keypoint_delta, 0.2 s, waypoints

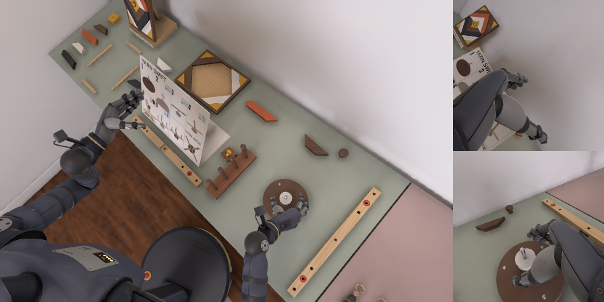R 56 929 166, 0 70 72, 100 -2 1, 83, tips 15 -1 125, 21 96 126, 4 98 125, -12 99 122, -28 99 105. L -351 583 371, 96 9 26, 26 -3 -96, 96, tips 15 12 123, 21 -106 124, 4 -106 125, -13 -107 122, -28 -104 102. Base. Camera 1014, -16 92 36, 99 17 0

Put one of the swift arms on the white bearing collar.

R497468495516500499484500500t500509499i500492499m500488500r500489500l500493503 L500500499500499501500500501 B500500500
